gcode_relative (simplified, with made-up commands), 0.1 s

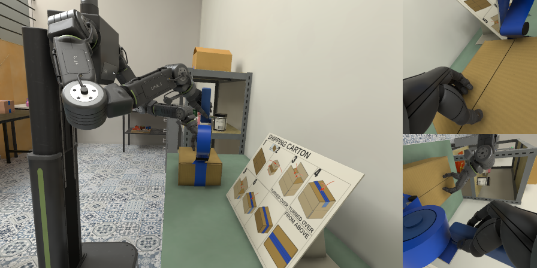R 514 -149 1075, 70 -7 -71, 8 100 -2, 16, tips 14 21 105, 16 50 105, 0 48 103, -11 46 100, -24 38 88. L 521 69 876, -3 -8 -100, -90 44 0, 40, tips 12 -16 104, 17 -69 105, 3 -68 104, -10 -71 102, -23 -73 92. Base. Camera 397 -970 1165, 12 97 -20, 99 -11 6

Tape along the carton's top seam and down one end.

T1 G91 G1 X0.1 Y12.6 Z-1.0 A-3.1 B-0.2 C0.2 S1.2
T2 G91 G1 X0.0 Y0.0 Z0.0 A0.0 B0.0 C0.0 S47.5
